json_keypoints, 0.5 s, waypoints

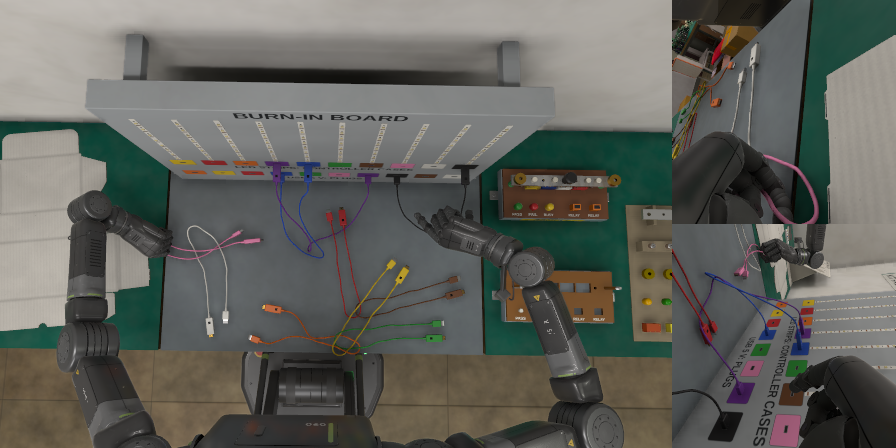R 467 -310 205, 69 16 -70, -8 99 15, 72, tips 15 -12 123, 15 106 123, 7 44 74, -10 40 66, -21 39 59. L 427 364 4, 22 -27 -94, 77 64 0, 0, tips 16 -42 107, 19 -51 108, 7 -45 63, -10 -43 56, -22 -42 51. Base. Camera 308 -67 1275, 13 -1 -99, 1 -100 1
{"right": {"points": [383.7, -329.7, 289.2, 470.6, -355.7, 198.2, 463.1, -265.1, 211.6], "thumb": [14.7, -12.1, 123.0], "index": [14.8, 105.7, 123.4], "middle": [6.6, 43.8, 73.7], "ring": [-9.8, 39.8, 65.9], "little": [-21.1, 39.4, 59.2]}, "left": {"points": [400.5, 396.2, 116.6, 434.2, 370.7, 3.8, 418.8, 358.0, 3.9], "thumb": [16.3, -41.7, 107.1], "index": [19.2, -50.7, 108.3], "middle": [6.6, -44.9, 62.6], "ring": [-10.1, -43.2, 55.8], "little": [-21.8, -41.8, 51.0]}, "base": [0.0, 0.0, 0.000]}

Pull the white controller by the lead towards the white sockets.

{"right": {"points": [360.6, -285.3, 277.4, 447.8, -300.6, 189.0, 442.0, -231.2, 199.4], "thumb": [14.8, 1.6, 123.8], "index": [14.8, 86.0, 119.1], "middle": [5.8, 43.2, 73.7], "ring": [-9.8, 39.8, 65.1], "little": [-20.8, 39.4, 59.3]}, "left": {"points": [400.3, 395.7, 116.9, 434.1, 370.3, 4.1, 418.7, 357.5, 4.2], "thumb": [19.7, -55.3, 98.0], "index": [22.7, -37.6, 98.9], "middle": [6.6, -44.9, 62.5], "ring": [-10.2, -43.5, 55.6], "little": [-21.1, -40.9, 51.8]}, "base": [0.2, 0.0, 0.000]}
